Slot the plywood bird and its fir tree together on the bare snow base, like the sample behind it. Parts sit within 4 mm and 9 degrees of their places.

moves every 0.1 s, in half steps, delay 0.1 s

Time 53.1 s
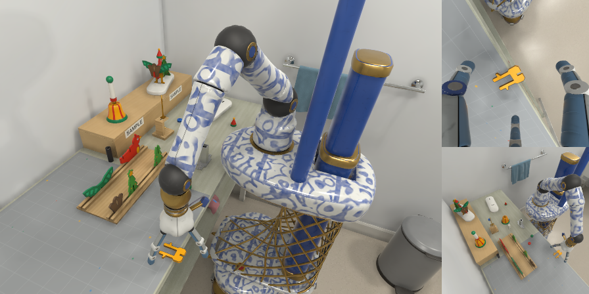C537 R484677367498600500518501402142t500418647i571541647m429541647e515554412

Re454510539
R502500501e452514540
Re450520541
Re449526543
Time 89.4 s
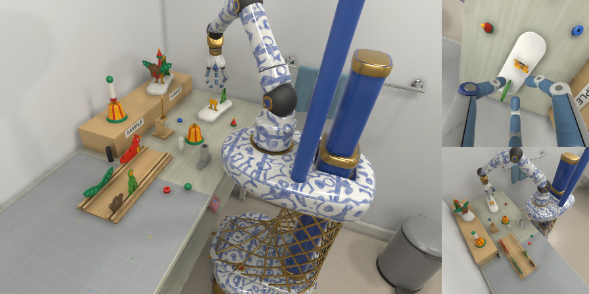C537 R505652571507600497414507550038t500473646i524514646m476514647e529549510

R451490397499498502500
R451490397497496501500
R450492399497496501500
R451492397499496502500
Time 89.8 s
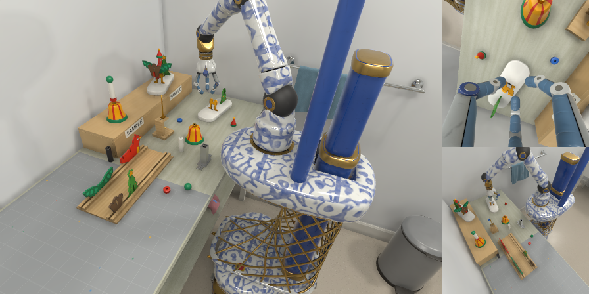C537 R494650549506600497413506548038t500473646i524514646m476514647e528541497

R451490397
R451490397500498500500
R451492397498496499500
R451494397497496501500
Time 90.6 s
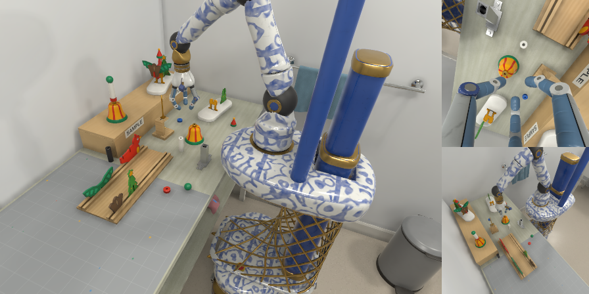C537 R475647508505600498411506545038t500473646i524514646m476514647e527534477

R451492397499496502500
R451492397
R451492397499496502500
R451492397
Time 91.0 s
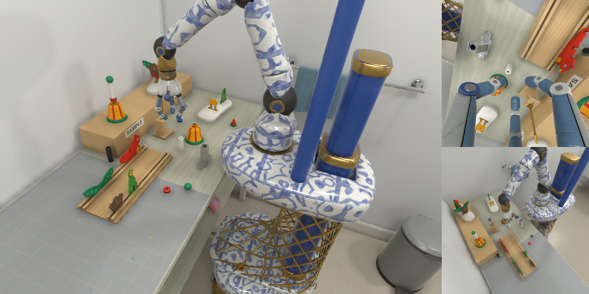C537 R464645483505600498409505542038t500473646i524514646m476514647e524534470

R451492397499496502500
R451492397
R451496397499496502500
R453498398
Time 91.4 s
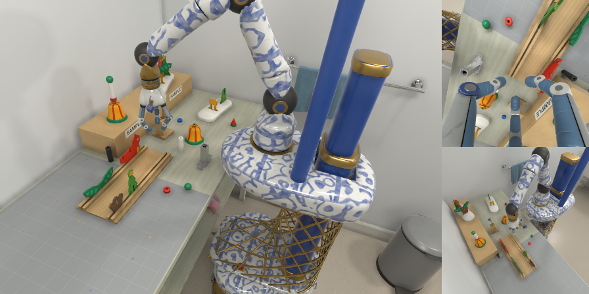C537 R453643461504600499408504540038t500473646i524514646m476514647e518536464

R453502398499496502500
R453508398
R454518404499498502500
R460526416499498502500
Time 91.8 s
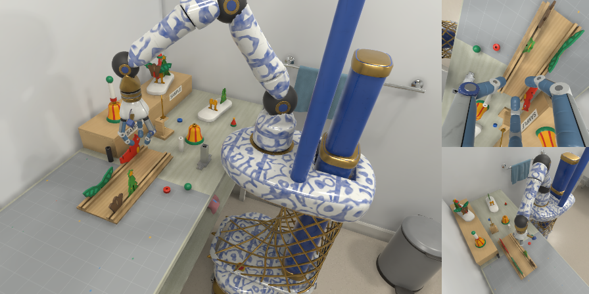C537 R443643439504600499407504538038t500473646i524514646m476514647e510541456

R472538441
R485546466
R493538486
R498524496
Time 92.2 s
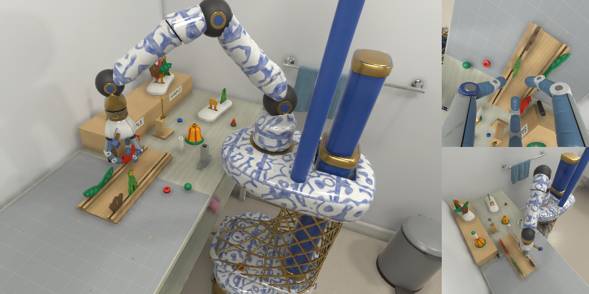C537 R438650426504600499407504537038t500473646i524514646m476514647e501548450

R500510500
R501504503
hold
hold
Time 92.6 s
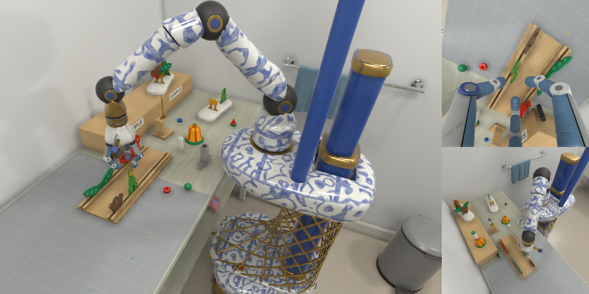C537 R437654425503600498407504537038t500473646i524514646m476514647e500550449

hold
Rt500495501i498499501m502499501
hold
Rt500496500
Ri498499501m503499501
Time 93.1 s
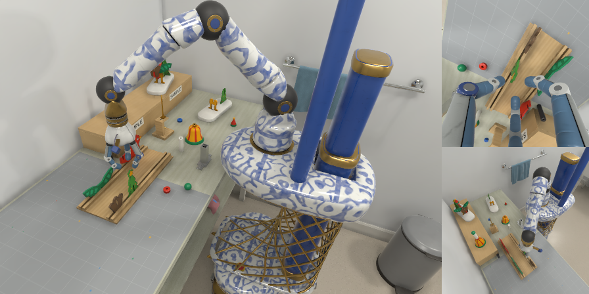C537 R437654425503600498407504537039t500470647i523513647m477513647e500550450

Ri498499501m503499501
Ri497499501m502498501
Ri497498500m502498500
Ri498498500m502498500
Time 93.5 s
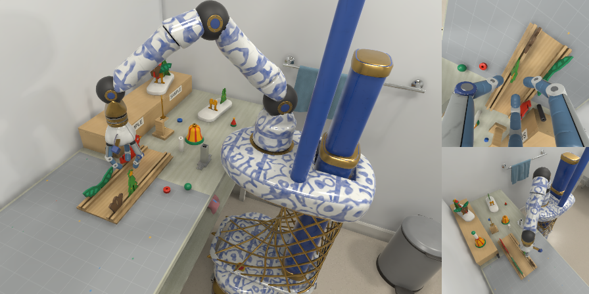C537 R437654425503600498407504537036t500468646i520512648m480512649e500550450

Ri498498500m503499500
Ri497499500m503499500
Ri497499500m503499500
Ri497499500m502498500
R500500500i497498500m503498500
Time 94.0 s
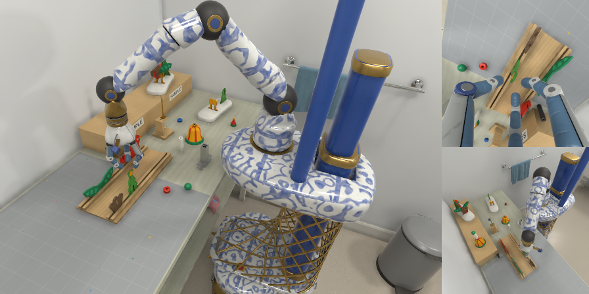C537 R437654425503600498407504537031t500469646i517510648m483510649e500550450

R499508502i497498500m504498500
R496516502502498501500i497498500m504498499
R493530503i496498500m505497499
R493540503i496498499m505497498
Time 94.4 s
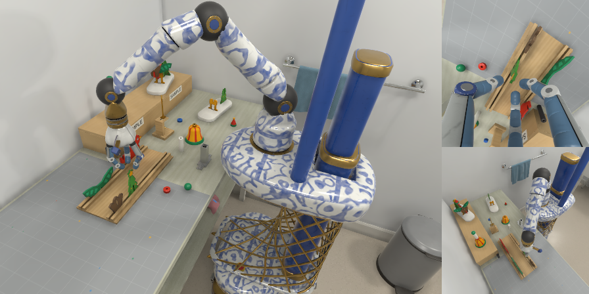C537 R437656425503600499407503536026t500469646i514508648m487508649e499551449

R496542502i495497499m505497499
R502536501i495497498
R506524499m502499499
R507512497
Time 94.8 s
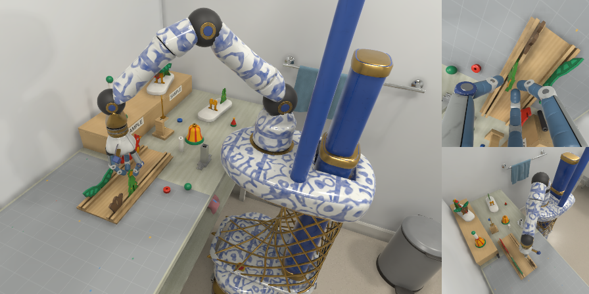C537 R436665426503600499407503536018t500469646i509505647m492505647e496554449

Ri499499500
hold
hold
Rt500504501
Rt500503502
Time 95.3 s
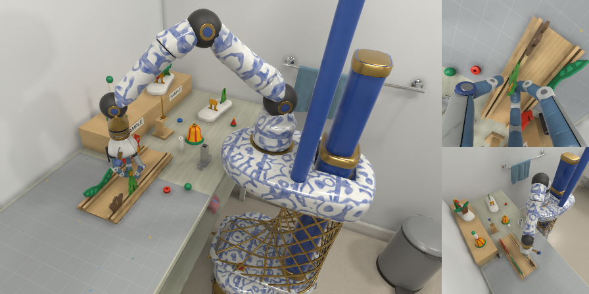C537 R437666425503600499407503536016t500469646i508504647m493504647e496555448

Rt500503502
Rt500503501
Rt500504501
Rt500504501
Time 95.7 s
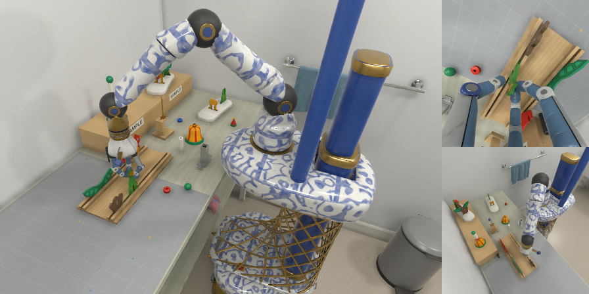C537 R437666425503600499407503536014t500472648i507504647m493504647e496555448

Rt500504501
Rt500504501
Rt500506500
Rt500507499
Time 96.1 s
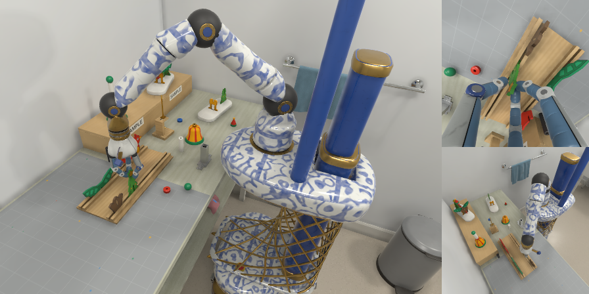C537 R437666425503600499407503536011t500477650i507504647m493504647e496555448

Rt500508498
Rt500508498
Rt500508498
Rt500508498i499499499m501499500
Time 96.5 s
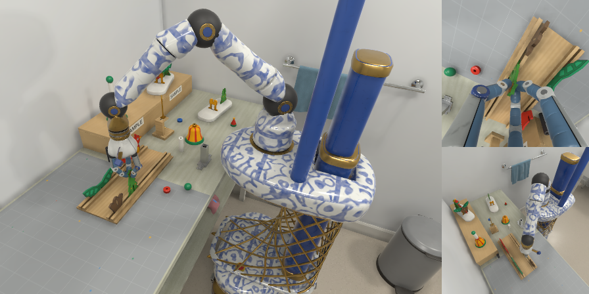C537 R437666425503600499407503536006t500485649i507504647m492505647e496555448

Rt500509497m501498500
Rt500510496i499496498m502496500
Rt500511495i499494498m502494499
Rt500512494i498492497m502492498
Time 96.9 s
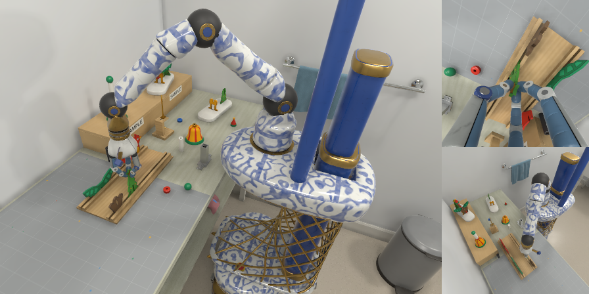C537 R437666425503600499407503536005t500488648i507506647m493506648e496555448

Ri497492497m503492497
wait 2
R500486500
R502470501
R504444508500496500500
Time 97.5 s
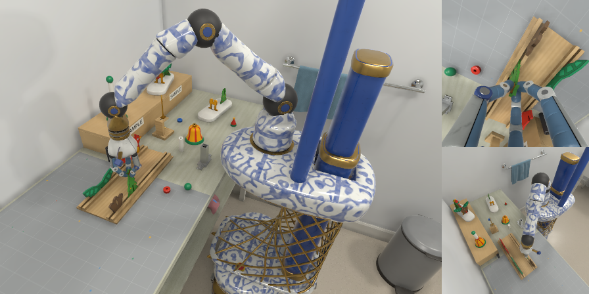C537 R436665425503600499407503536004t500489648i507506647m493506648e496554448

R509424516500492500500
R517414536501488498500
R527416557499482497500
R536430575499478497500
